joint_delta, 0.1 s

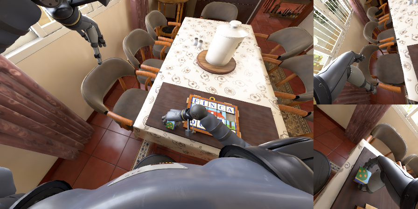R joints -7 36 -21 126 46 -68 -26, 346 -141 36, 0 0 -100, 49 87 0, 51, tips 15 12 124, 24 78 126, 6 78 125, -10 40 59, -21 40 54. L joints 97 38 -69 109 68 -98 64, 539 131 420, 0 0 -100, -100 0 0, 96, tips 15 12 123, 21 -106 124, 4 -106 125, -13 -107 122, -28 -104 102. Torso joints 715. Base. Camera 119 -12 652, 53 -10 -84, -18 -98 0

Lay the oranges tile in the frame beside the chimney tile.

R493527525515531497499485t501510499i500495500m500495499r500501499l500501499 L500499500500500500501500 B500500500
